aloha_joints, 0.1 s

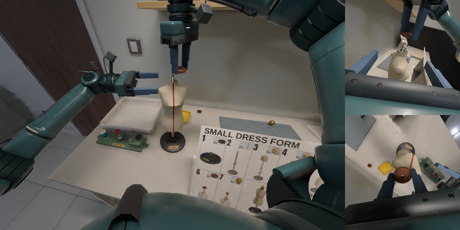R joints 124 29 -98 79 -63 105 21, 477 -154 414, -1 -2 -100, -50 86 -2, 38. L joints 66 21 -55 77 139 -59 112, 501 -70 363, -20 -98 -1, -98 20 0, 110. Torso joints 411. Base. Head -16 41. Camera 110 -24 547, 72 -21 -66, -28 -96 0
[1.159, 0.363, -0.955, 1.347, 2.421, -1.026, 1.958, 1.00, 2.162, 0.511, -1.712, 1.382, -1.097, 1.838, 0.366, 0.35, 0.411, 0.000, 0.000, 0.000, -0.279, 0.720]

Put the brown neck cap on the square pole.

[1.159, 0.363, -0.956, 1.348, 2.420, -1.025, 1.959, 1.00, 2.144, 0.462, -1.713, 1.339, -1.105, 1.824, 0.367, 0.00, 0.411, 0.000, 0.000, 0.000, -0.279, 0.720]
